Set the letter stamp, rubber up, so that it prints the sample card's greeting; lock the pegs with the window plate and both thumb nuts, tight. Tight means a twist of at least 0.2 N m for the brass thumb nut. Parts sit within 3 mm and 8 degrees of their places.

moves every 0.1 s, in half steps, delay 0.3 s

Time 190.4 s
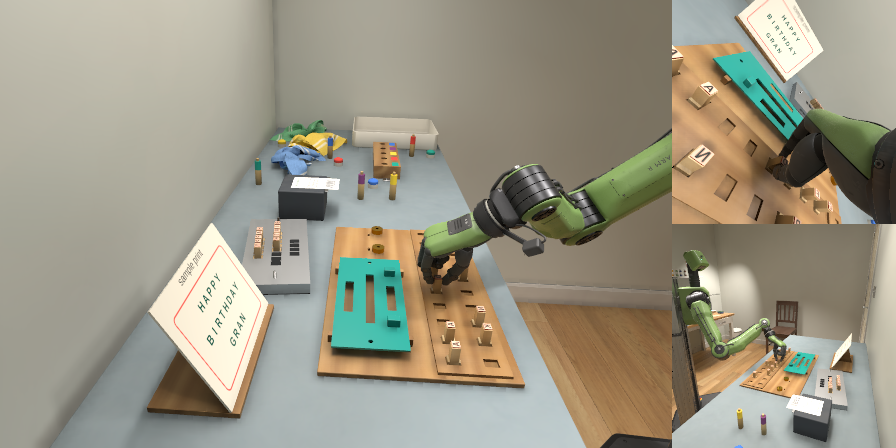C525 R545611429498595531400496507003t515533624i516558625m506543574r490540566e618594461

R500468500503500500500m500500497
R495446496504498501500t501513496m500500497r500500497
R486430495506494502500
R466426489506488502500m500500497r500501497
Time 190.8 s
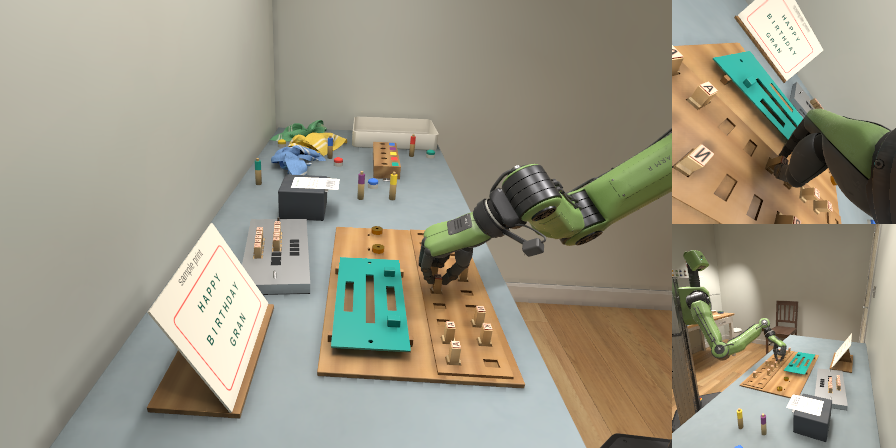C525 R545610429498595531400496507001t515535624i516557625m506544570r490540562e618594461

R438436482506484502500
R414452477502482504500m500500497r500501498
R403468475499482504500
R397480473499480504500
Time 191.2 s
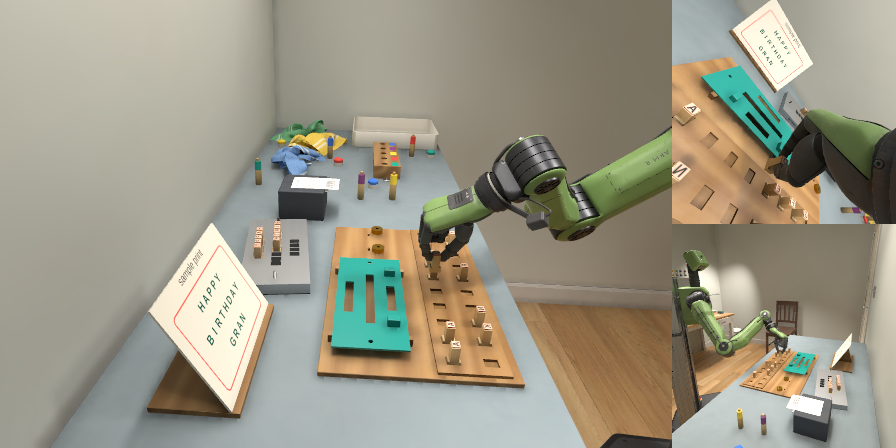C525 R542597428496594534400494503001t515534624i516557625m507544567r490541558e612590457

R395488472499480504500t502514496m500501498r500501499
R398494472498482506500
R402498473498482506500
R411500474498482506500
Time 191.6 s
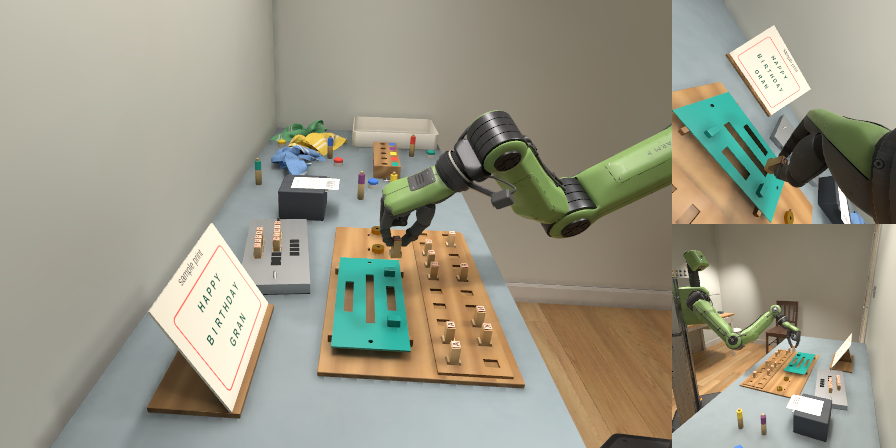C525 R522589423489594534401493489001t515534624i516557625m507544564r490542557e602583446

R419500478498484506500
R429500481498486503500
R437500484498488503500
R455500486498492503500
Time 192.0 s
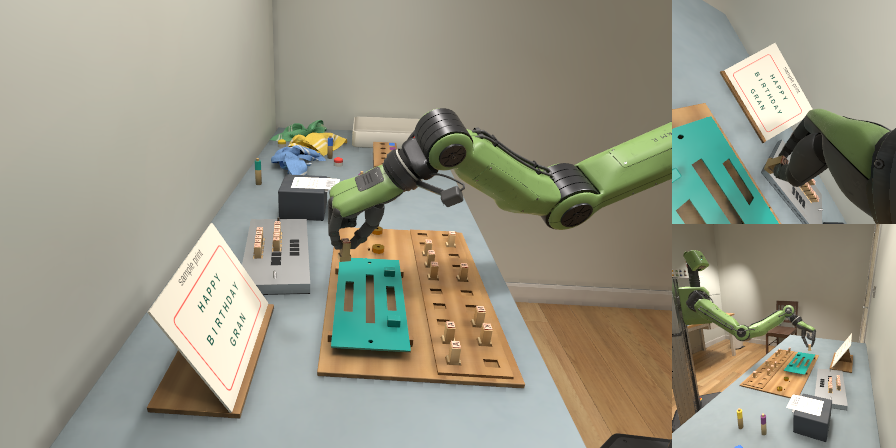C525 R501588417483594531403490477002t515535624i516557625m507545562r490543556e595572435

R479502491498496503500
hold
hold
hold
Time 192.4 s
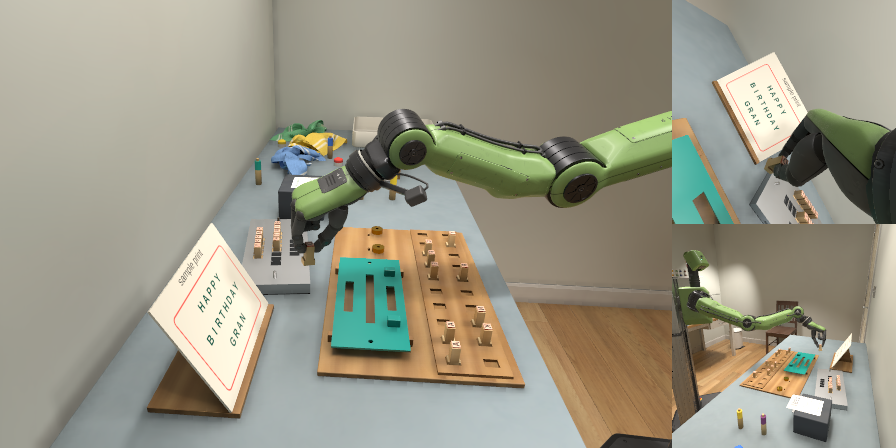C525 R488588414480594528406489469002t515535624i516557625m507545562r490543556e590559428

B504500495
B514500482
R498500503 B527499466
R495504504 B538499456
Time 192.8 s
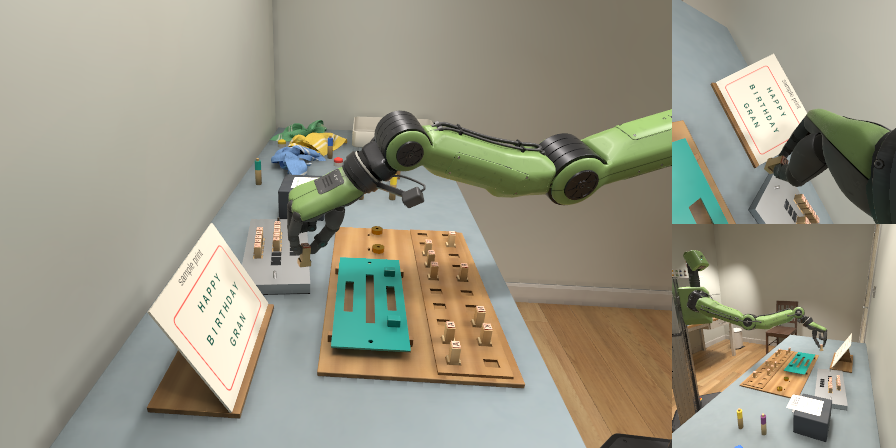C525 R487588413479594527406488468002t515535624i516557625m507545562r490543556e589559427

B545499450
R498502499 B546499447
B540499451
B530500464
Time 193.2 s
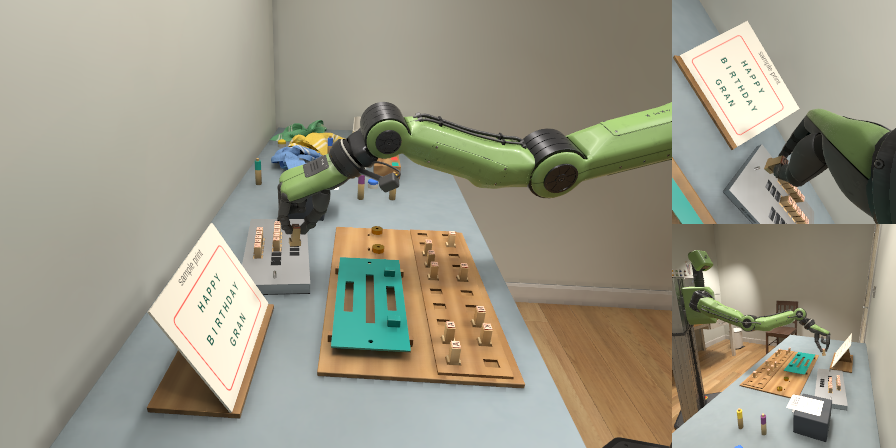C525 R481588433482594530403487479002t515535624i516557625m507545562r490543556e584559435

R503496500 B516501482
hold
R505494494
hold
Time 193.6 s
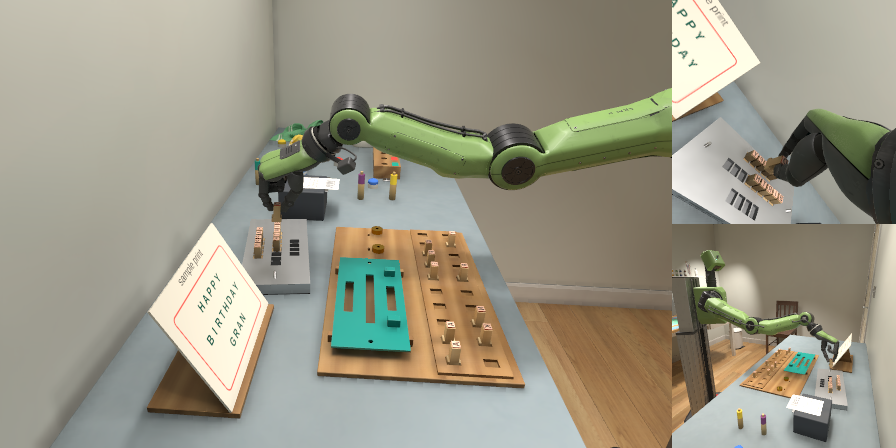C525 R471589458487594532401488494002t515535624i516557625m507545562r490543556e574559445

hold
hold
hold
hold
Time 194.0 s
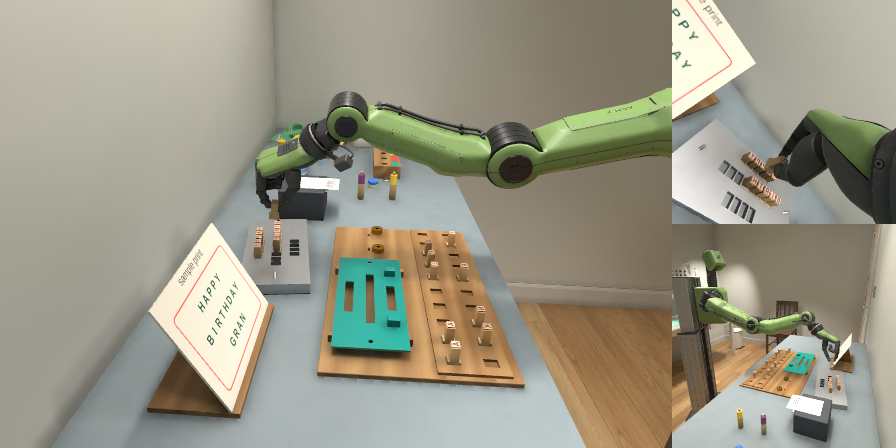C525 R471588457486594532401487494002t515535624i516557625m507545562r490543556e573559444

hold
hold
hold
B500500500
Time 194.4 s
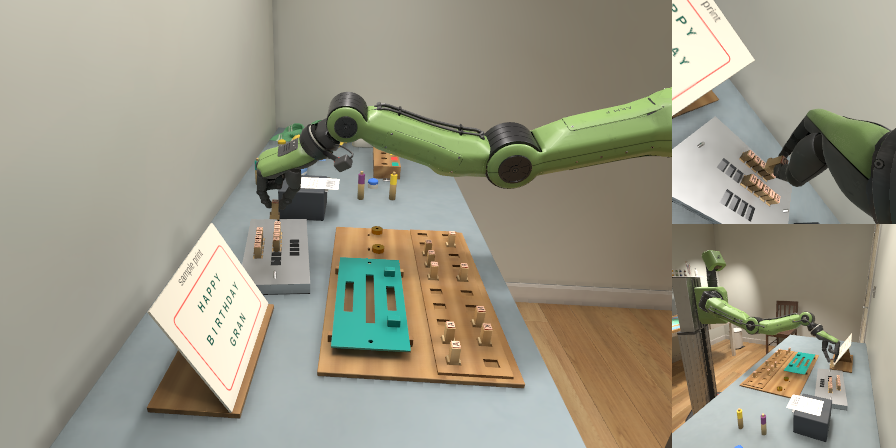C525 R471588458486594532401488494002t515535624i516557625m507545562r490543556e573559444

hold
hold
R501526496
R502552494499502502500
R501564496497502500500
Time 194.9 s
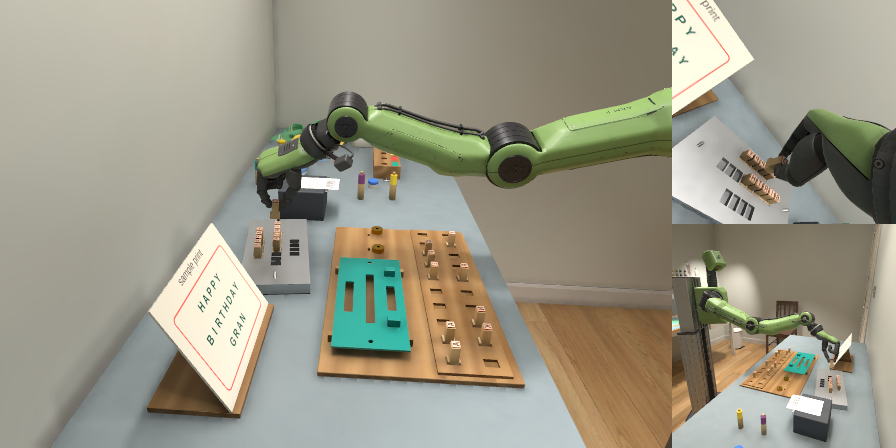C525 R471588458486594532401488494002t515535624i516557625m507545562r490543556e573559445

R501556498
R501546498
R501540498499500502500
R500530500
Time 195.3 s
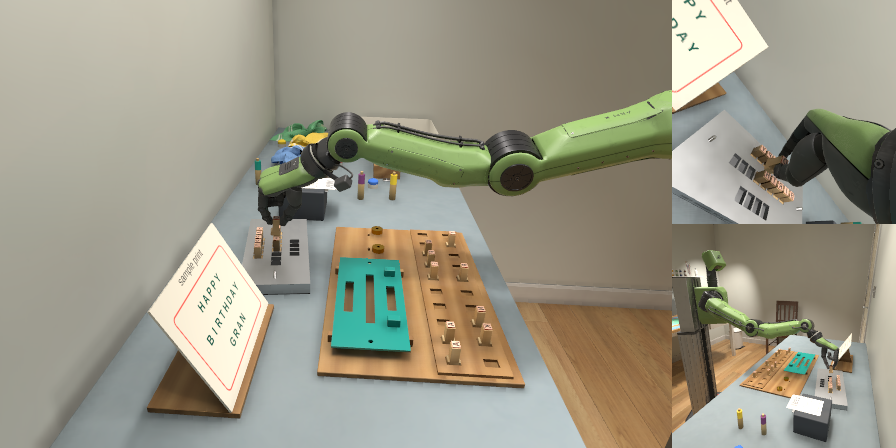C525 R471598457486594531401487495002t515535624i516557625m507545562r490543556e574562444

R500524500
hold
hold
R501500498
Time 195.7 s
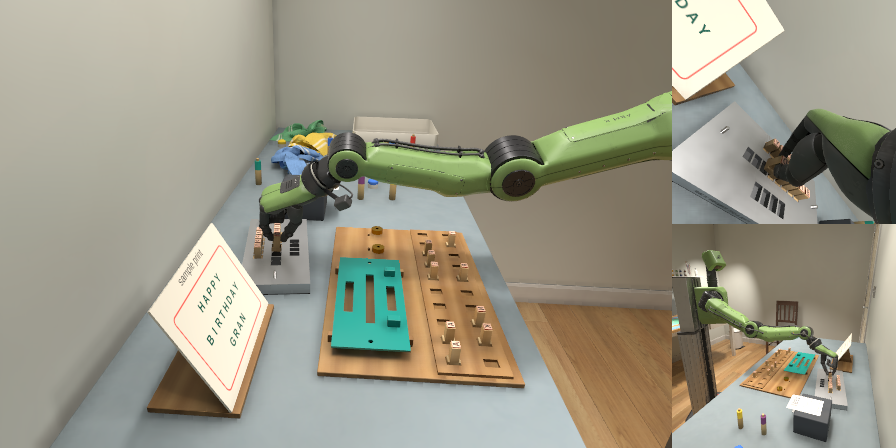C525 R471606457486594530401487495002t515535624i516557625m507545562r490543556e575564444

hold
hold
hold
hold
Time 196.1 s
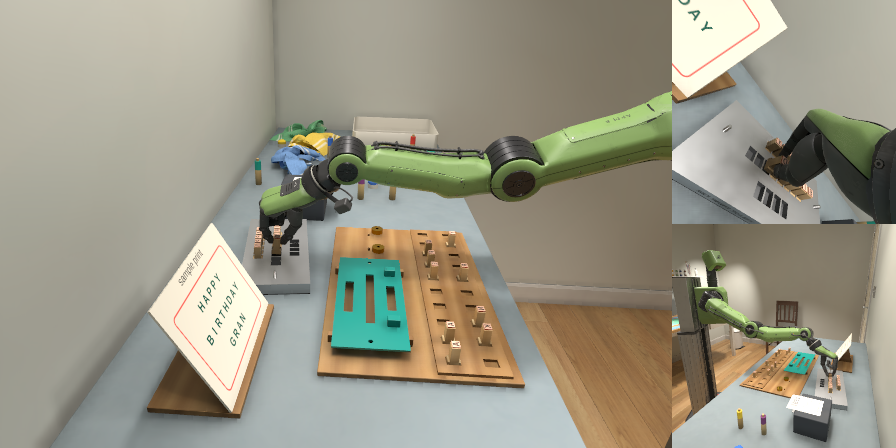C525 R471607457486594530401487495002t515535624i516557625m507545562r490543556e575564444

R497502500500500497500
R497504500
R498502499
R500504500
R502504501
hold
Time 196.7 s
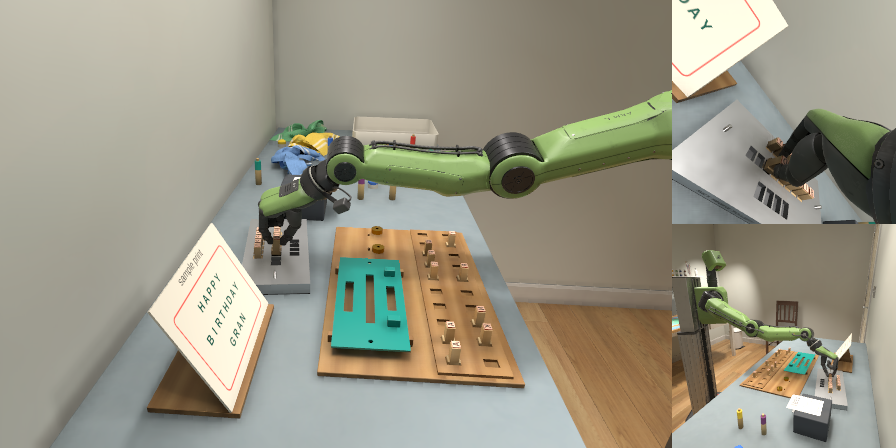C525 R471607457487595530401488495002t515535624i516557625m507545562r490543556e574563443

R503504500
R500506500
R498510499498500499500
R496508499
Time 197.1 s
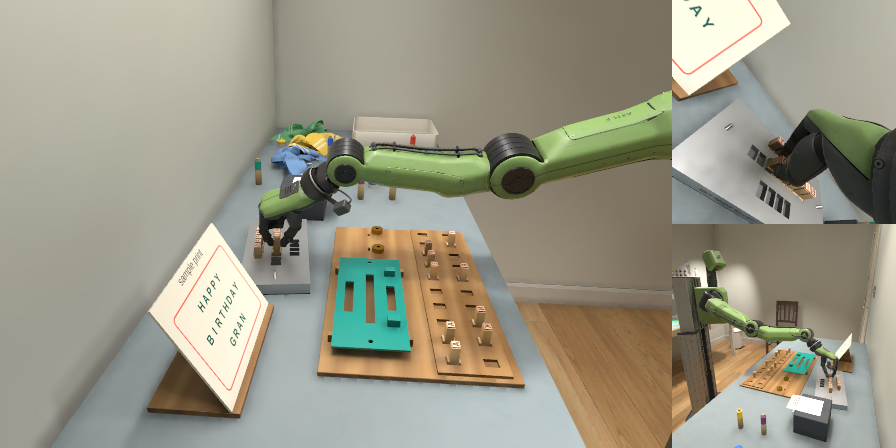C525 R471608457487595530401488495002t515535624i516557625m507545562r490543556e575563443

hold
R500500500
hold
hold
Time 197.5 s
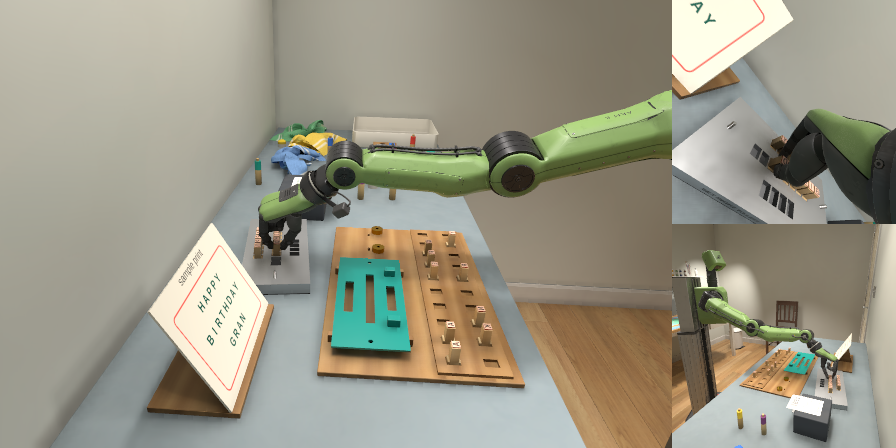C525 R471610457487595529401488495002t515535624i516557625m507545562r490543556e574562443

Rt502511497i502491497
Rt501504499i501497499
Rt500499500i500501500
R498498499t500498500i499502500
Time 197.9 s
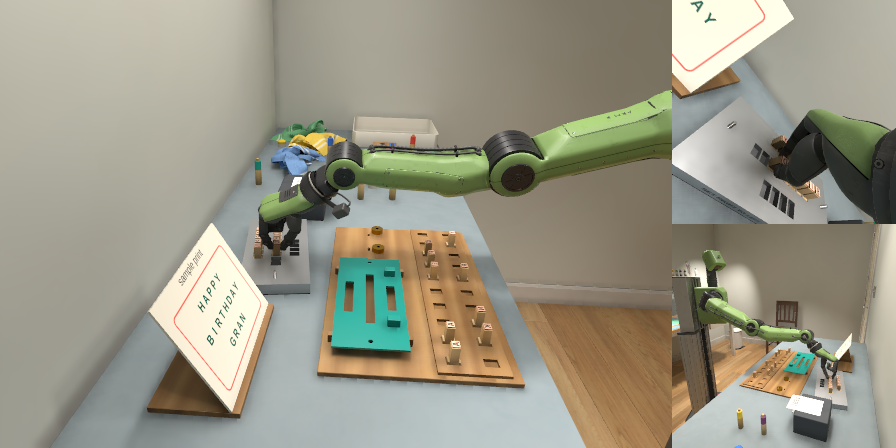C525 R471610457487595529401488495002t515535624i516557625m507545562r490543556e574562443

R498484499t500497500i499503500
R500468500t500496500i499504500
R506450502500506500500i500504500m500499505r500499504
R513440503496510499500i500503500m500499504r500499505
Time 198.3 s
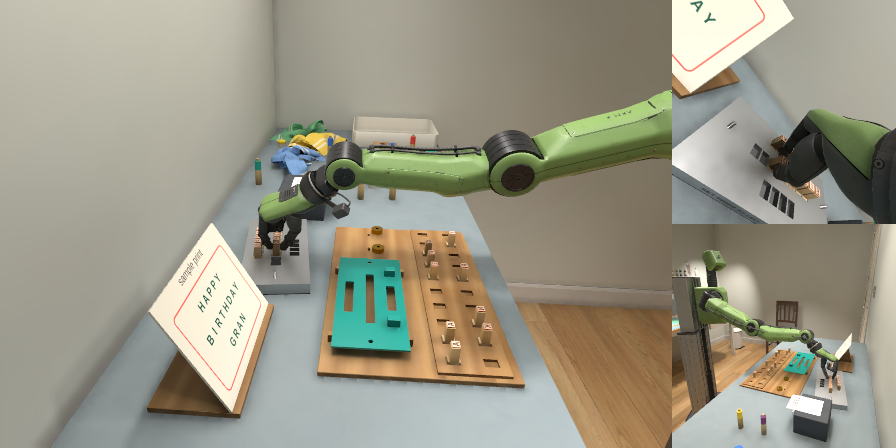C525 R471610457487595529401488495004t515533624i516559625m507545562r490543556e574561443

R528444504496514499500t500499500i500502500m500499508r500500506
R544460506494518498500r500499506
R559474508494522498500m500501504
R571480509494524498500m500500502r500499503
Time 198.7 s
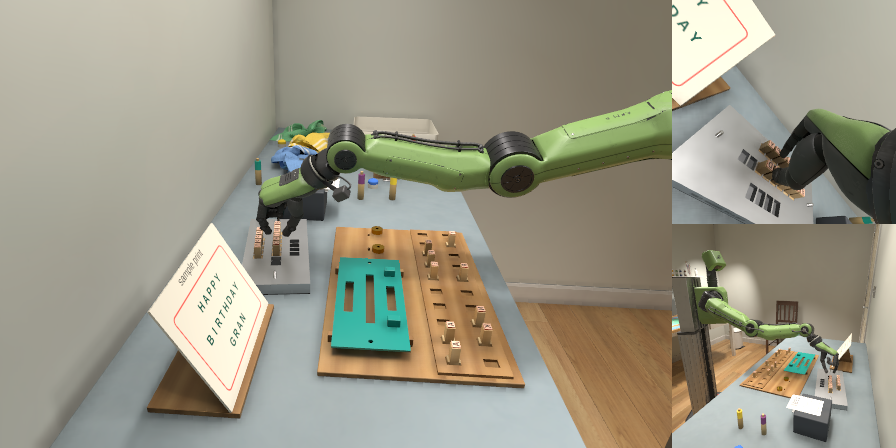C525 R472601457488595529401488499010t515529624i516564625m507544566r490542559e575563444

R583488511495526496500m499500502
R591494512495528496500m499500502
R600498514495532496500m500500502
R605500515495534496500
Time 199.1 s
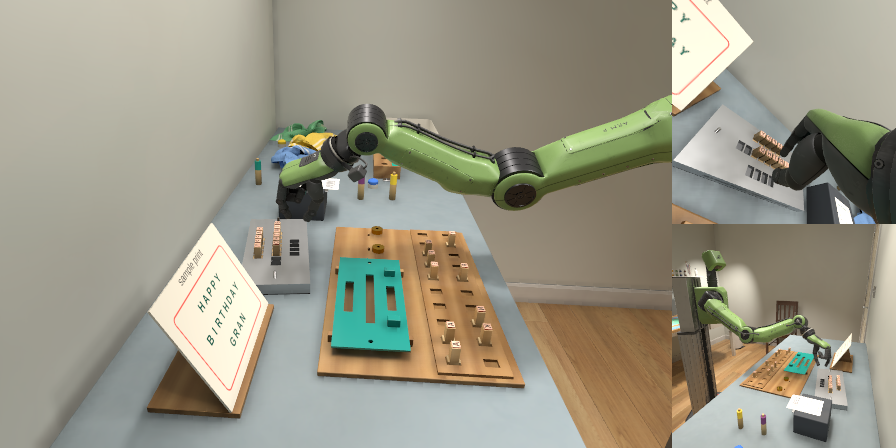C525 R484594459493596526402489514011t515529624i515565625m507544572r490540565e580572450

R605500515496534495500
R600502514499532494500
R591502512499530494500
R580502511499526494500
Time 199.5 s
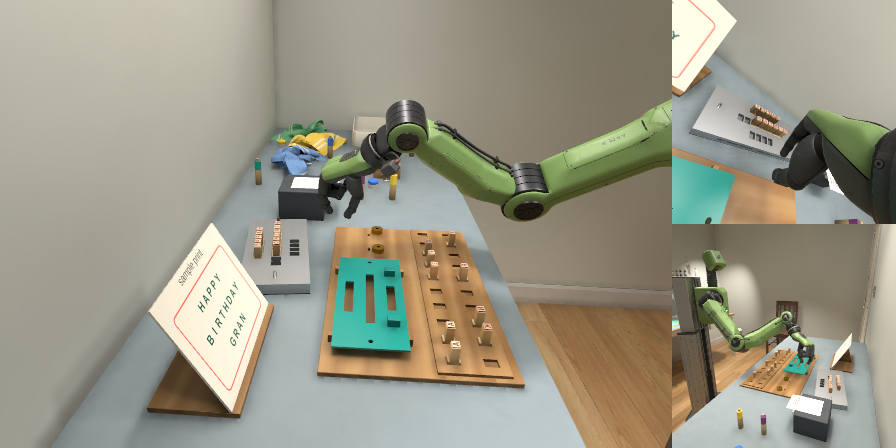C525 R504593461499597524407491536011t515529624i515565625m506543574r490540566e590581460

R548500507501518496500
R518500503
hold
hold
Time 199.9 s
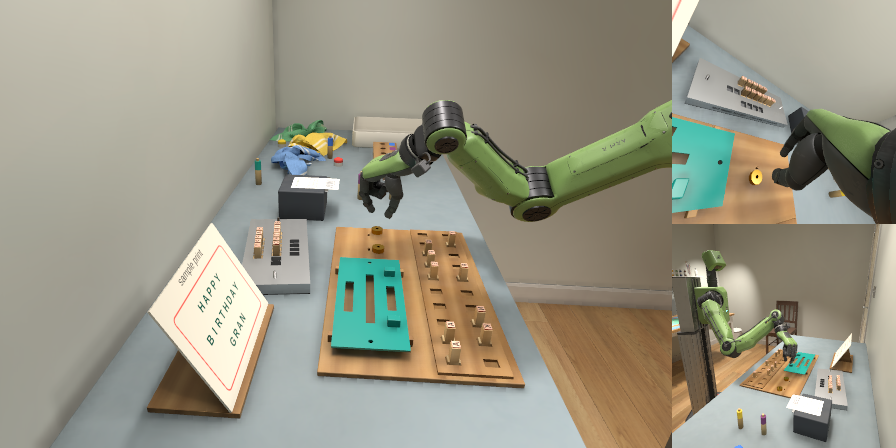C525 R524593463507597522416493554011t515529624i515565625m507543574r490540566e598585468

B499500503
B494500513
R500500500500500500500 B487500528
R501498498 B481499543
